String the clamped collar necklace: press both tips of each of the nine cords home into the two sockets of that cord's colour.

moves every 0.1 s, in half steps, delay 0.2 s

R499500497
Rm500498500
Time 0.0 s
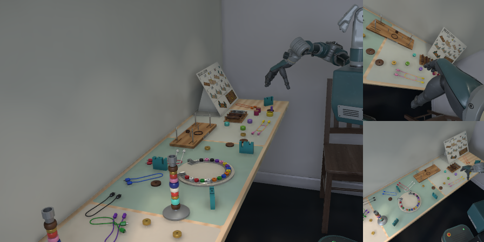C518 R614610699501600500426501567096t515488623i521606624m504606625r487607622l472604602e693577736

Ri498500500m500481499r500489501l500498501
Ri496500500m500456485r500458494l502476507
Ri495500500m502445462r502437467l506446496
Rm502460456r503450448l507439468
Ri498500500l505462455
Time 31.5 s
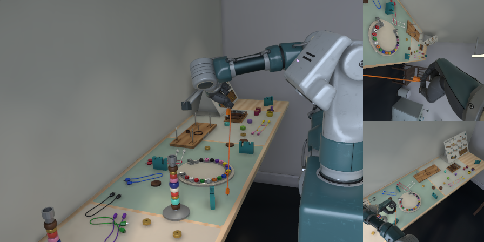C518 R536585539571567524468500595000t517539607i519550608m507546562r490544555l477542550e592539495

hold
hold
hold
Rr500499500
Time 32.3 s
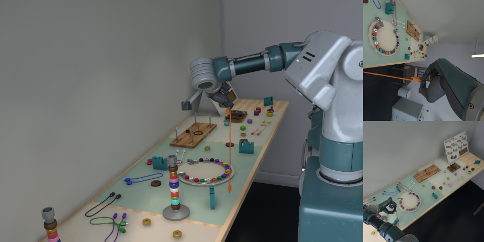C518 R536585539571567524468500595000t517539607i519550608m507546562r490543556l478542550e592539495

hold
hold
hold
hold
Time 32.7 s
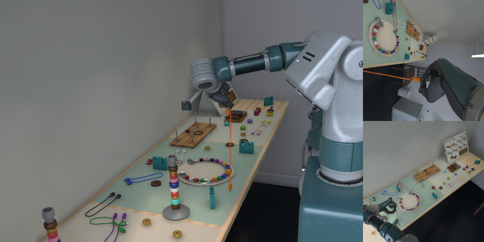C518 R536585539571567524468500595000t517539607i519550608m507546562r490543556l478542550e592539495

hold
hold
hold
hold
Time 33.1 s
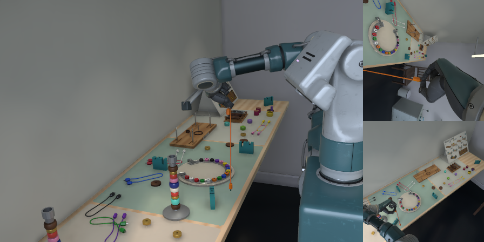C518 R536585539571567524468500595000t517539607i519550608m507546562r490543556l478542550e592539495

hold
hold
hold
hold
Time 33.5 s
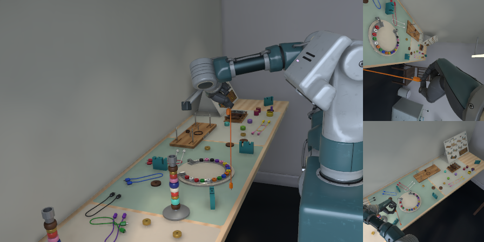C518 R536585539571567524468500595000t517539607i519550608m507546562r490543556l478542550e592539495

hold
hold
hold
hold
